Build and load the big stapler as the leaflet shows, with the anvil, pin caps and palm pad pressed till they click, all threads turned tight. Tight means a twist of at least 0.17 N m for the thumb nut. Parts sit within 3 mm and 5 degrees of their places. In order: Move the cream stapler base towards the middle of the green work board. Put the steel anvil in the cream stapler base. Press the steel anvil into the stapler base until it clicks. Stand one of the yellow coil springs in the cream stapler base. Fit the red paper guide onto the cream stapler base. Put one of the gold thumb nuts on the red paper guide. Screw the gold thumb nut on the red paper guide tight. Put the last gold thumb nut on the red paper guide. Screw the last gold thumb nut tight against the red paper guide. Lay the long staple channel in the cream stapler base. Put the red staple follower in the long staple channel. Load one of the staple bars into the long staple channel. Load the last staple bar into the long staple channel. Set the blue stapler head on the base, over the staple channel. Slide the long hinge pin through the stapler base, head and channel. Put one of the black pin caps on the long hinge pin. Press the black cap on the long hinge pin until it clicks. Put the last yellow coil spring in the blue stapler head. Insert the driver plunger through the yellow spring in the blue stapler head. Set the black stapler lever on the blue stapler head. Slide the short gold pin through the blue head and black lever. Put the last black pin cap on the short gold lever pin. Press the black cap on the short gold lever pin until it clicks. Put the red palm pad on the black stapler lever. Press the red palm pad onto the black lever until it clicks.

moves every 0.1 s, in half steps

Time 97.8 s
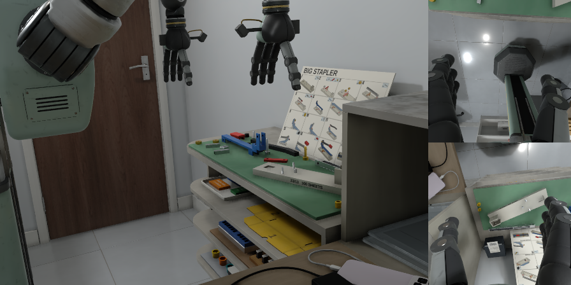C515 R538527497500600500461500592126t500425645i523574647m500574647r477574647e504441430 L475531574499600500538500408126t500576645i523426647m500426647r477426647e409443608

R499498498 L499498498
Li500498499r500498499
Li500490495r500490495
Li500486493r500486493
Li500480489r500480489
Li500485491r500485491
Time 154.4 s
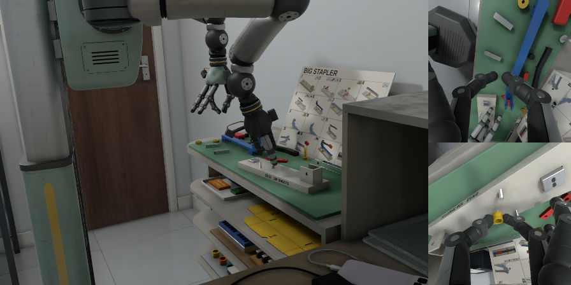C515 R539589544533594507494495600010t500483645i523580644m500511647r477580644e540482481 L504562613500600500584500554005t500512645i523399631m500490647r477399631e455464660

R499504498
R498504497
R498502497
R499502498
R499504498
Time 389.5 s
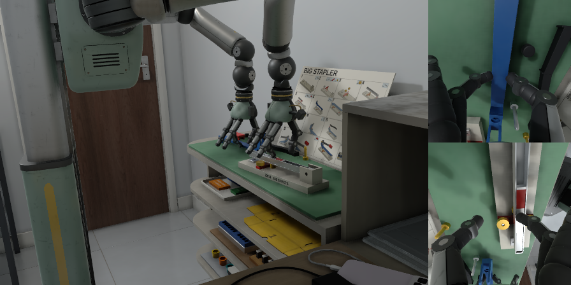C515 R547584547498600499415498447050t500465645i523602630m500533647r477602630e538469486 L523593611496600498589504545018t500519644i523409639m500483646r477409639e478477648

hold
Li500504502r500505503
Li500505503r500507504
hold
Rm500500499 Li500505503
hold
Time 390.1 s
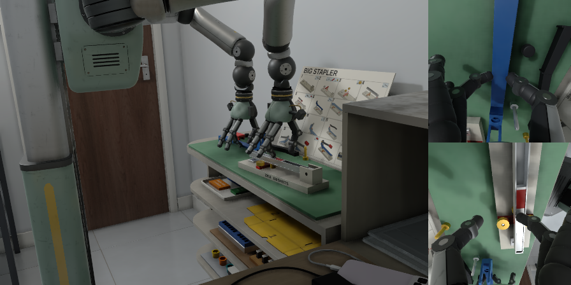C515 R547584547498600499415498447050t500465645i523602630m500533647r477602630e538469486 L523593611496600498589504545018t500519644i523415642m500483646r477418644e478477648

L498496497i500502501r500502501
hold
Rm500499501
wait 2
R498482497 L498478497
R498466489500502500500 L499456496500506500500
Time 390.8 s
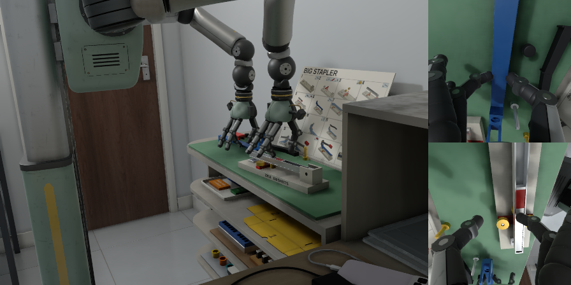C515 R547583547498600499415498447050t500465645i523602630m500533647r477602630e538469486 L522592610496600498589505545018t500519644i523418644m500483646r477420645e477476648

R496460464500506500500 L501446490499524498500
R492466433500512500500 L498448482499542498500
R492468409502518499500m500501500 L501460466499558498500e515468483
R490472398502522499500 L505474449501566497500e527470472
R491474396499526498500 L505484446501568497500e533478466
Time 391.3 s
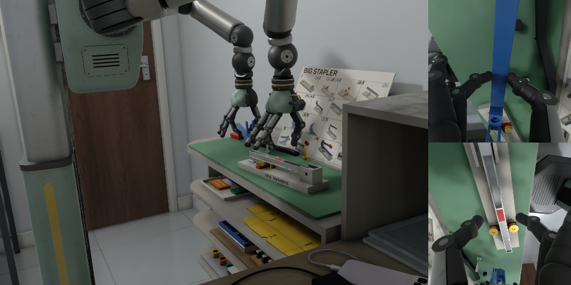C515 R545574530498600500409499459050t500465645i523602630m500533647r477602630e539462467 L523581604497600499600503505018t500519644i523418644m500483646r477420645e479468646

R490476394499528498500 L504486452499570498500
R488476400500528500500 L502486456499568498500
R489476397500528500500e474484400 L502488456499570496500
R489476397499526498500 L503490457499570496500
R490476398499526498500 L503492457501570497500
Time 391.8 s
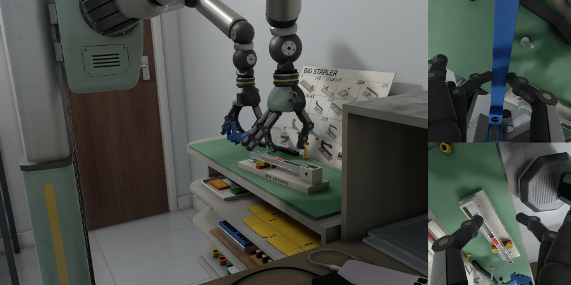C515 R543568502500600500401500484050t500465645i523602630m500533647r477602630e533458438 L525578592499600500582500443018t500519644i523418644m500483646r477420645e486463639

R490478408500520500500 L503492457502568499500
R491482422500516500500 L503492457502568499500
R494486444500510500500 L502494460501568497500e519506475
R495490463 L501494461501570497500
R496494483497502499500 L501494461502570499500
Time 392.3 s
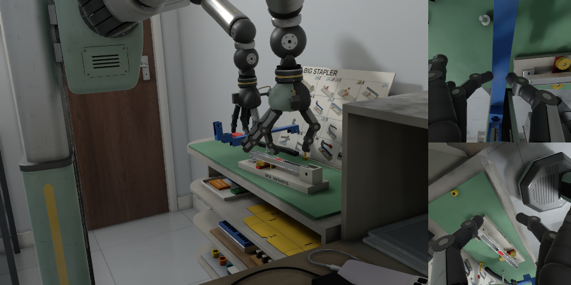C515 R542564483500600501400500496050t500465645i523602630m500533647r477602630e523459419 L526577580501600501531500405018t500519644i523418644m500483646r477420645e492462631

R498496497 L504492459502568499500
Re504494507 L504492459502570499500
R497498499500500500500 L503492457503570498500
L502492456503568498500
L502492453503570498500
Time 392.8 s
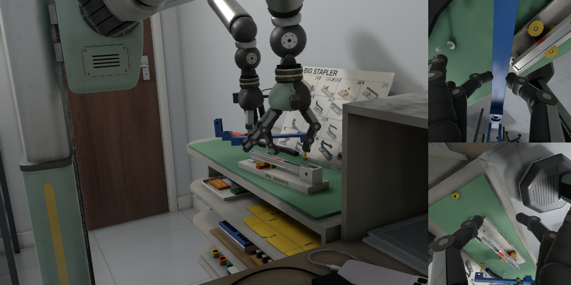C515 R542563482500600500400500497050t500465645i523602630m500533647r477602630e523458419 L527576569503600502467503406018t500519644i523418644m500483646r477420645e498458620

L503490450502568499500
L505488449503566501500
L505488449504560499500
L503490455503550498500
L501504468502532499500
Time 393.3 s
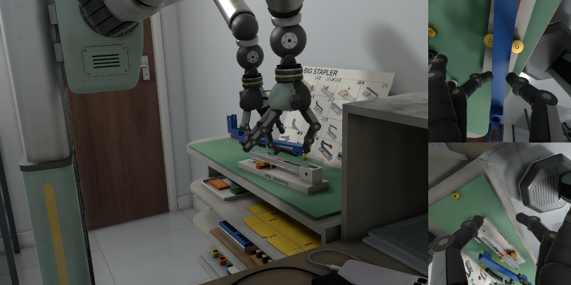C515 R542563482500600500400500497050t500465645i523602630m500533647r477602630e523458419 L529574555505600503420506440018t500519644i523418644m500483646r477420645e502454606

L498516487500516500500
R498498504 L498514497
hold
hold
hold
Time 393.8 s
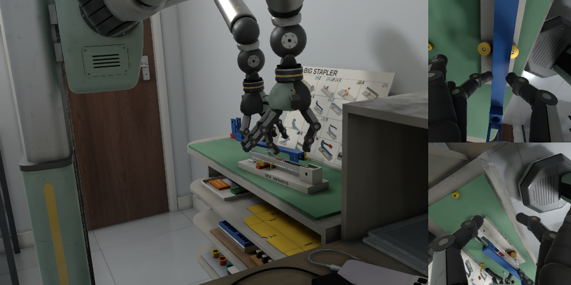C515 R542563482500600500400500497050t500465645i523602630m500533647r477602630e523458419 L530577553505600503416506446018t500519644i523418644m500483646r477420645e503456604

hold
hold
L498498504
R498498504 L496498505
hold
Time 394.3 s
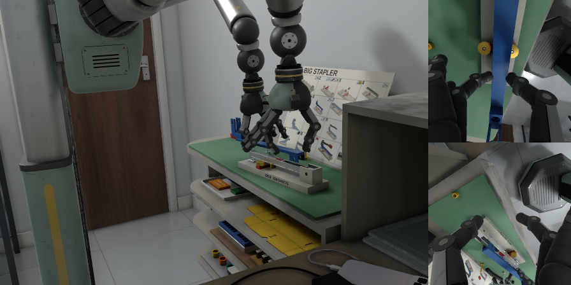C515 R542563482500600500400500497050t500465645i523602630m500533647r477602630e523458419 L529577553505600502416506446018t500519644i523418644m500483646r477420645e503456604

hold
hold
L501500502503502501500
L504504502
L504506502501500502500
L502506503501500502500
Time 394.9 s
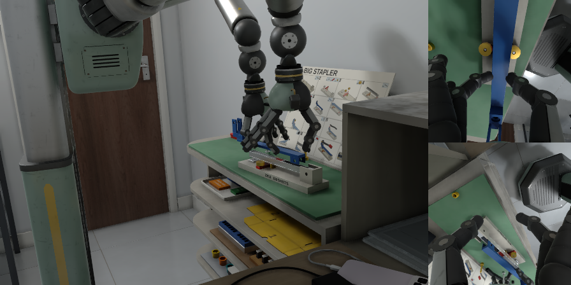C515 R542563482500600500400500497050t500465645i523602630m500533647r477602630e523458419 L530578554505600504416506446018t500519644i523418644m500483646r477420645e504457603

L499502503
hold
hold
L500498500
hold
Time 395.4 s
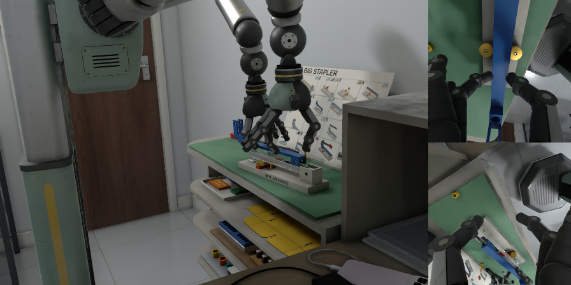C515 R542563482500600500400500497050t500465645i523602630m500533647r477602630e523458419 L531579554504600504416506446018t500519644i523418644m500483646r477420645e504457602

hold
hold
L497500499
L497502499
L497502502
L497502502
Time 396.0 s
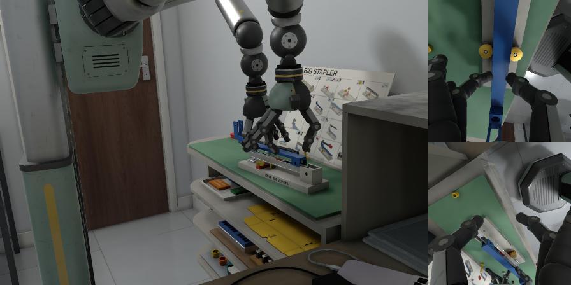C515 R542563482500600500400500497050t500465645i523602630m500533647r477602630e523458419 L531580554504600504416506446018t500519644i523418644m500483646r477420645e504458602

L497502502
L498502501e502500489
L498502501
L498504501
L499506503501500502500
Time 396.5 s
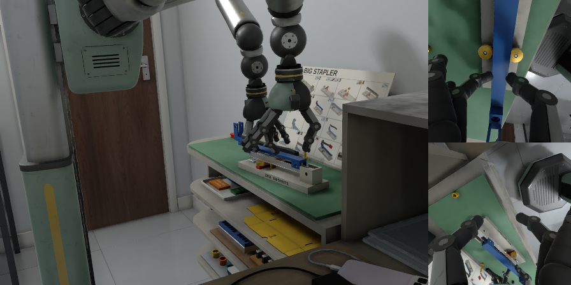C515 R542563482500600500400500497050t500465645i523602630m500533647r477602630e523458419 L531581554504600504416506446018t500519644i523418644m500483646r477420645e505458601

L499504503
L501504502
L500504500
L498504501
L498500501499502498500
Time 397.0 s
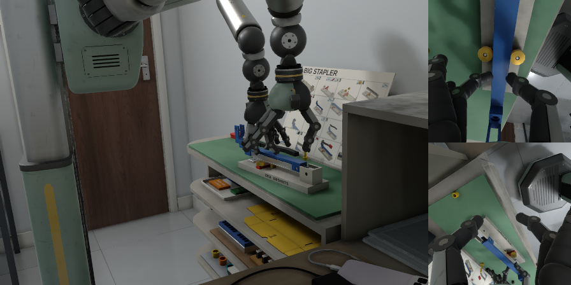C515 R542563482500600500400500497050t500465645i523602630m500533647r477602630e523458419 L532583554503600505416505447018t500519644i523418644m500483646r477420645e505460600

hold
hold
hold
hold
L499498498
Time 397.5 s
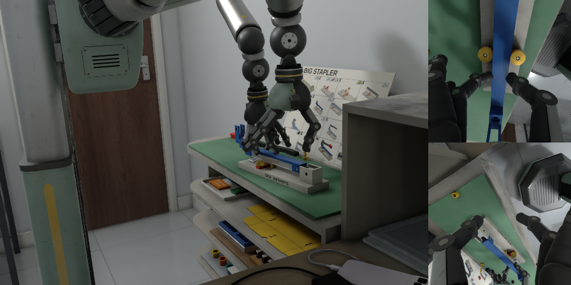C515 R542563482500600500400500497050t500465645i523602630m500533647r477602630e523458419 L532583554504600504415506447018t500519644i523418644m500483646r477420645e505460600

hold
L499496498
L499496498
L501496497
hold
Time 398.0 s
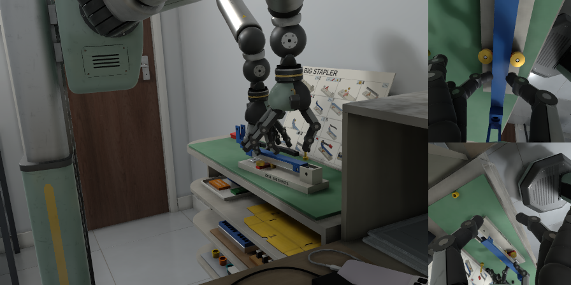C515 R542563482500600500400500497050t500465645i523602630m500533647r477602630e523458419 L532583553504600504415505447018t500519644i523418644m500483646r477420645e506460600

L499498498
L499498496
L502496492
L503496491
L504498492
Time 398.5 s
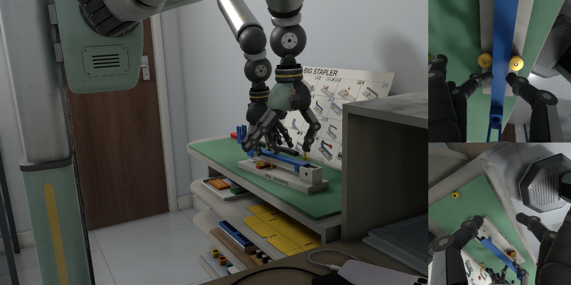C515 R542563482500600500400500497050t500465645i523602630m500533647r477602630e523458419 L533583551504600504415505447018t500519644i523418644m500483646r477420645e506461598

L503498493
L503496493
L504496492
L503498491
L502498492
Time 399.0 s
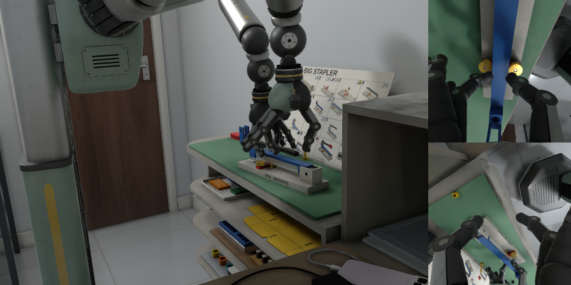C515 R542563482500600500400500497050t500465645i523602630m500533647r477602630e523458419 L535584549504600504415505447018t500519644i523418644m500483646r477420645e507461596

L502496492
L504496492
L504496492
L503496491502500499500
L503496491
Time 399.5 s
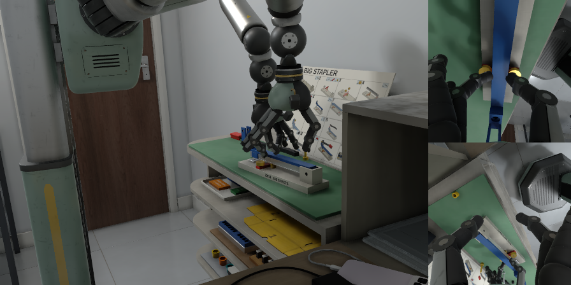C515 R542563482500600500400500497050t500465645i523602630m500533647r477602630e523458419 L536584546504600505415506447018t500519644i523418644m500483646r477420645e507462593

L503498493
L501498497
L499498498
L499498498
hold
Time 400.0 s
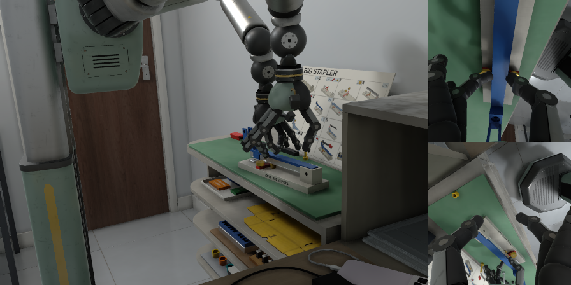C515 R542563482500600500400500497050t500465645i523602630m500533647r477602630e523458419 L537584545504600505415506447018t500519644i523418644m500483646r477420645e508462591

L499498498
hold
hold
Lt500484493i500501500m500525489r500501500
Lt500494498m500509497
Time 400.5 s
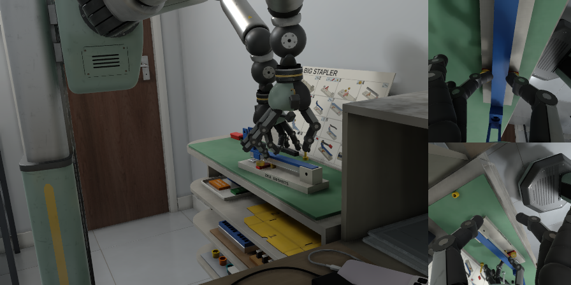C515 R542563482500600500400500497050t500465645i523602630m500533647r477602630e523458419 L537584545504600505415506447018t500519644i523418644m500483646r477421645e508462591

Lt500501500i500499500m500500501r500499500
Li500499500m500499500r500499500
Lt500501500
Lt500501500m500500499
Lt500503500m500498499
Lt500504500m500497499
hold
L496496501t500502500i500492495m500497500r500491495
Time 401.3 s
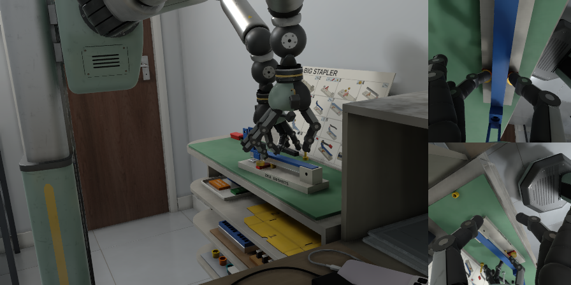C515 R542563482500600500400500497050t500465645i523602630m500533647r477602630e523458419 L537584544504600505415506447028t500524644i523418644m500478646r477420645e508462591

L496480501i500486491m500498501r500484490
L498462504500496500500t500501501i500486490r500484489
L498448518500486500500i500488491r500489492
L499442539500476500500i500496496r500491493
L503452565502466499500t500501500i500496497
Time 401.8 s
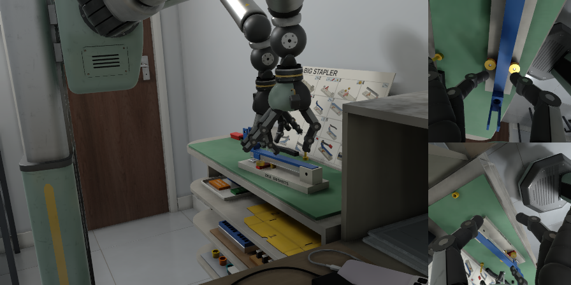C515 R542563482500600500400500497050t500465645i523602630m500533647r477602630e523458419 L537575547504600506419506442032t500525645i523403634m500476647r477403634e505456596

L505470588502460499500i500495496
R497498502 L507484594502456499500r500498498
L507492597501454497500
L505496595502452496500
L504498593502454496500
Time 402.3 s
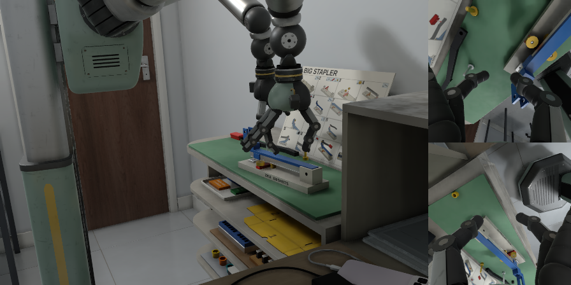C515 R542563482500600500400500497050t500465645i523602630m500533647r477602630e523458419 L539569572503600508452509413032t500526645i523399630m500476647r477398629e499454614

L507502597502454496500
L507510597502458496500i500498498
L505520583502466496500e483536550
L502530561502474499500e489542538
L500536536502484499500
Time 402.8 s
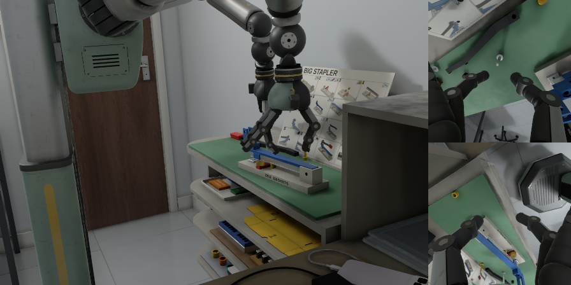C515 R542563482500600500400500497050t500465645i523602630m500533647r477602630e523458419 L541574595502599511485511402032t500526645i523399631m500476647r477398629e493460628

L499532513502494499500
L499518498
hold
L497498499
hold
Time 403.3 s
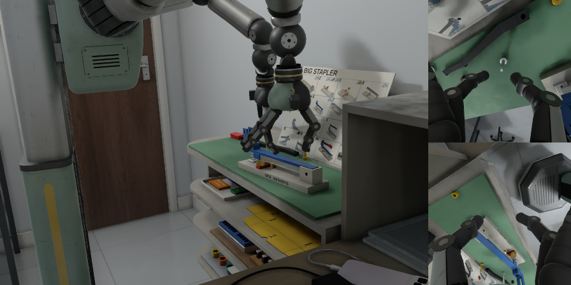C515 R542563482500600500400500497050t500465645i523602630m500533647r477602630e523458419 L541578596502599511488512401032t500526645i523399631m500476647r477398629e494463628

L498500501t500498500i500498498m500502500
L498508501t500495500m500505500
L497518499t500495500m500505500
L496526501t500495500i500498498m500505500e506530501
L496530501t500497499m500504499e503542508
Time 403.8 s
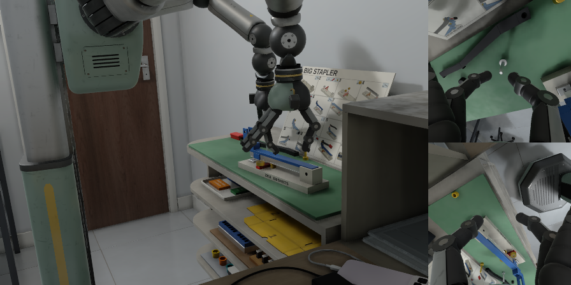C515 R542563482500600500400500497050t500465645i523602630m500533647r477602630e523458419 L541582596502599511488512401023t500522645i523399631m500481647r477398629e495466628

L496534501498498501500t500490497i500500499m500515495r500504503
L496534501t500499500i500498498m500501500r500499500
L498532501t500493498i500499499m500509497r500502502
L497530499t500502501i500496496m500494502r500498498
L498524501t500502501r500499499
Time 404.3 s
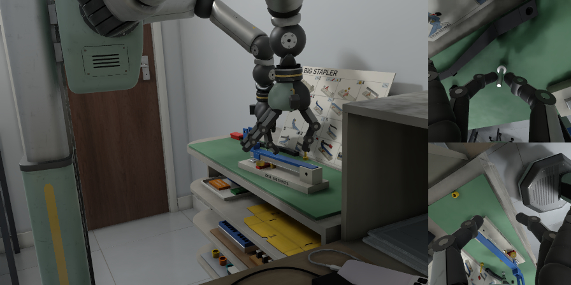C515 R542563482500600500400500497050t500465645i523602630m500533647r477602630e523458419 L541591596501599511489511401009t500516643i523402633m500489644r477399630e496474628

L497520499i500497498
L498510501m500497501
Li500496496
hold
hold
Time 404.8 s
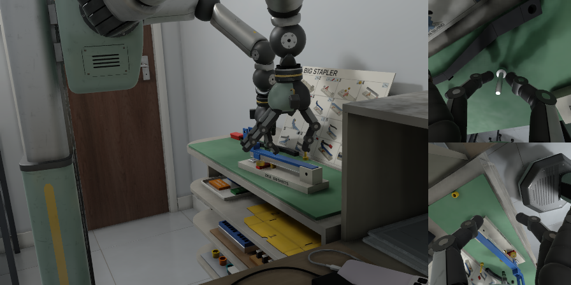C515 R542563482500600500400500497050t500465645i523602630m500533647r477602630e523458419 L541594596501599511489511401017t500518645i523399630m500483646r477398629e496476628

Lt500497500m500503500
L497498499500502500500t500496500m500504500
Lt500496500m500505500
Lt500496500m500505500
Lt500496500m500505500
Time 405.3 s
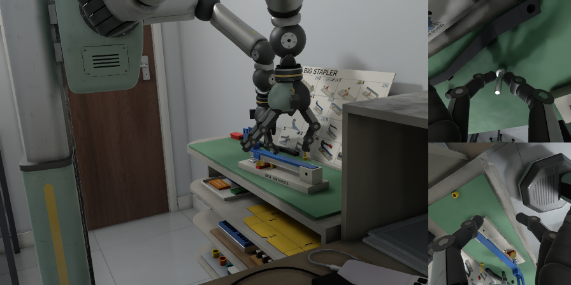C515 R542563482500600500400500497050t500465645i523602630m500533647r477602630e523458419 L541594596501599511488511401009t500515645i523398629m500488646r477398629e496476628

Lt500496500m500505500
Lt500501500m500505500
Lt500496498i500501501m500507497r500501501
Lt500491496i500504504m500514493r500504504
Lt500486493i500506505m500519489r500506505
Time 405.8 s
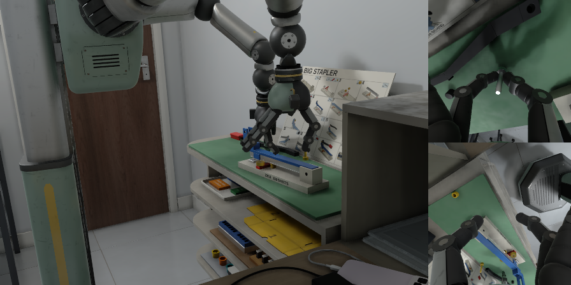C515 R542563482500600500400500497050t500465645i523602630m500533647r477602630e523458419 L541594596501599511488511401004t500513645i523398629m500492647r477398629e496476628

Lt500486494i500506505r500506505
Lt500486494i500506505m500518491r500506505
R498496501t500502500m500498500 L498494501i500506505r500506505
R498488511504502499500t500505500m500494500 L499476498i500507505r500507505
R498482523512502499500t500509500m500491500 L498458489
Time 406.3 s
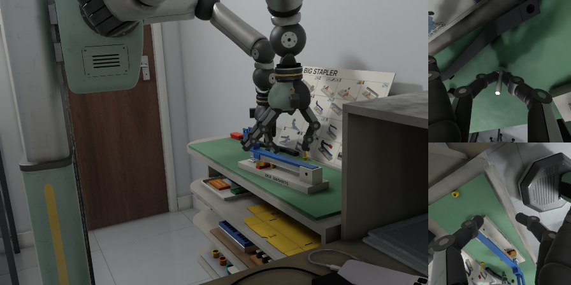C515 R542562483500600501400500498047t500466645i523602630m500531647r477602630e523458419 L541592596501599511488511401002t500512644i523408638m500492646r477408638e496475628

R498486540525504498500t500505500m500494500e486526471 L498452458496498501500
R500494555537506497500t500505500m500494500e480544458 L498454425491498504500i500505503m500519490r500504502
R501502559548510500500t500503499m500496499r500501499 L501454396487500506500i500505503r500505503
R502502561553510501500t500509498i500499501m500486496r500499501 L501454386486500507500
R500500562556510501500t500503500i500501499m500499500r500501499 L501454382481500508500i500504502r500505503
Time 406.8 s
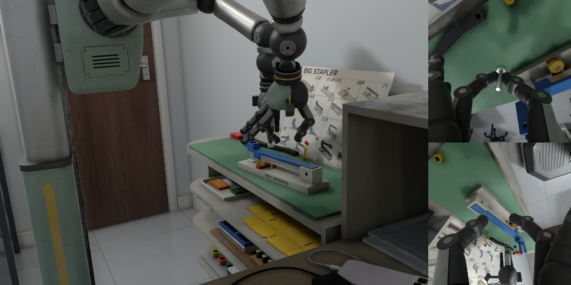C515 R542561498502594535400500505029t500474644i523601630m500521646r477601630e516468407 L542580575498600502488502401002t500512644i523415642m500492646r477415642e499470621

R500500565557510503500t500505499i500500499m500493498r500501499 L500454385479500509500
R499500568557510503500t500499501i500501499m500505502 L500454385481500508500
R500502569557508503500i500503497r500502498 L501454386483498507500t500488495i500503501r500501500
R502502564549506501500i500503498 L501460396484498506500
R501504559537506502500i500504496e516528513 L500466413489500505500
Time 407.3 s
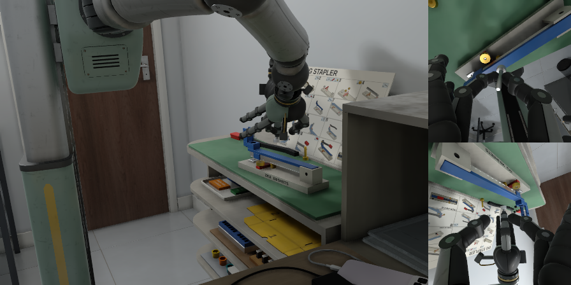C515 R543562516504566575401493511028t500476645i523601631m500521647r477601631e509481400 L542568544491599486490485402002t500512644i523420644m500492646r477419644e505469608

R500508550523504502500i500502498 L498474436492500503500i500503501r500502501
R498512537 L498482458494500502500
R497508521504500499500 L498490479
hold
hold
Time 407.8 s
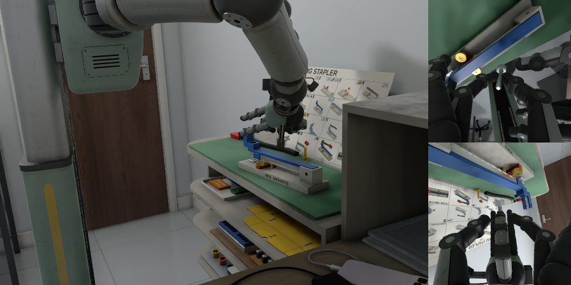C515 R544564524505558582401491512028t500476645i523603629m500522647r477601631e514484403 L543564533490598482490481402002t500512644i523422645m500492646r477420645e507469602

hold
R494506506
R493516512
R492520517
R496520522
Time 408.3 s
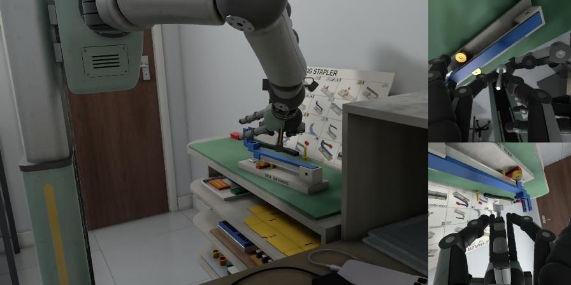C515 R543567526505558582401491512028t500476645i523603629m500522647r477601631e515486405 L543564533490598482490481402002t500512644i523422645m500492646r477421645e506469602

R497514521
R498510516
R498504511
L496498501
hold
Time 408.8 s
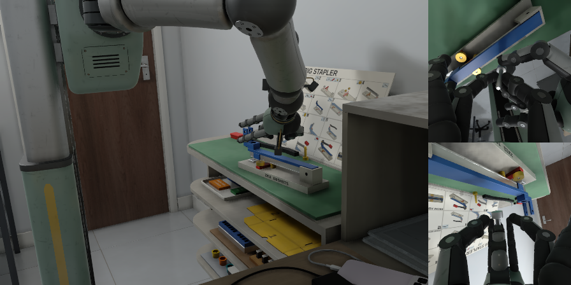C515 R543570529505558582401491512028t500476645i523603629m500522647r477601631e518487408 L543564533490598482490481402002t500512644i523422645m500492646r477421645e506469602

R497498499
Rt500502500m500498500r500502498
Rt500506500m500494500
Rt500509500m500491500
Rt500511500m500494500
